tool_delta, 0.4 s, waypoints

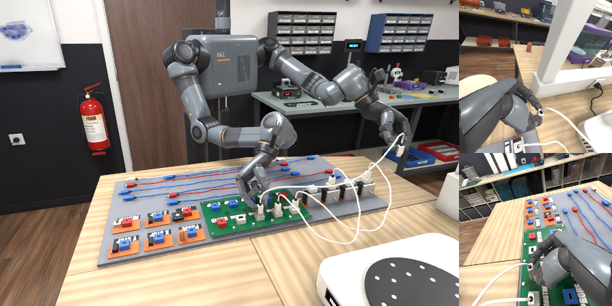R 70 391 554, 22 70 -68, -94 33 3, 0, tips 13 33 123, 24 54 123, 6 45 64, -14 43 56. L 447 268 642, -3 70 -71, -95 -25 -21, 0, tips 14 -35 123, 24 -58 125, 6 -45 63, -14 -43 56. Base. Camera 444, 0 41 91, 100 1 0

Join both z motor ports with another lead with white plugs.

R492507513496500511501t507525491i498480490m500500500r500500500 L500499503499499501499t503490497i499510496m500500500r500501500 B500500500
